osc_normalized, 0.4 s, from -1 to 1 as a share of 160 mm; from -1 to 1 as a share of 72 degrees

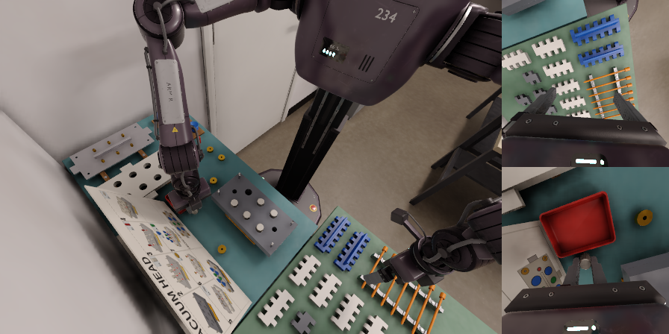R 498 -205 33, 0 0 -100, -91 42 0, 21. L 401 330 182, 0 0 -100, -82 57 0, 110. Base. Camera 690 57 740, -51 -23 -83, -53 84 9

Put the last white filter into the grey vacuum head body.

[-0.004, 0.003, 0.057, 0.000, 0.000, 0.000, 0.99, 0.000, 0.000, 0.000, 0.000, 0.000, 0.000, -1.00, 0.000, 0.000, 0.000]
